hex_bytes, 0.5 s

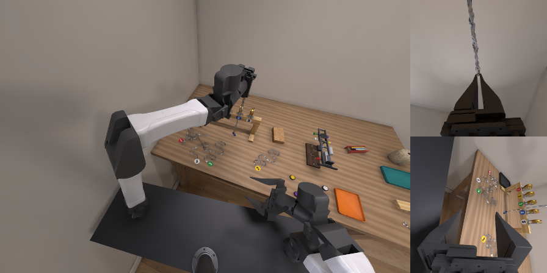R 173 537 150, -57 54 61, 25 -60 76, 75. L 169 310 494, 57 -5 82, -82 -1 57, 6. Camera 1497, 0 81 59, 100 0 0

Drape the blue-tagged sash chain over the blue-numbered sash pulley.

80080080080080080000084E802894800800800FFF
